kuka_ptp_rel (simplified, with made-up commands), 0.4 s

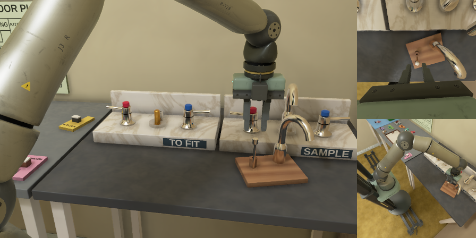R joints 24 37 -22 83 15 63 -54, 498 -363 132, 0 0 -100, 9 -100 0, 28. Torso joints 476. Base. Camera -247 -346 460, 90 20 -39, 21 -98 -3

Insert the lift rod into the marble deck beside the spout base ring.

PTP_REL {A1 0.35, A2 0.35, A3 0.08, A4 0.20, A5 0.15, A6 -0.52, A7 -0.40}
